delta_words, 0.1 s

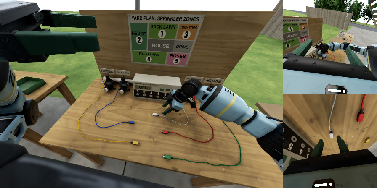R 143 462 353, -40 91 11, -15 5 -99, 44. L -88 31 191, 94 8 34, 33 7 -94, 110. Base. Camera 544, 0 69 72, 100 0 0

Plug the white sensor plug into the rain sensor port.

R left 1 down 1 away 2 tipnear 2 ccw 1 L right 0 B500500500
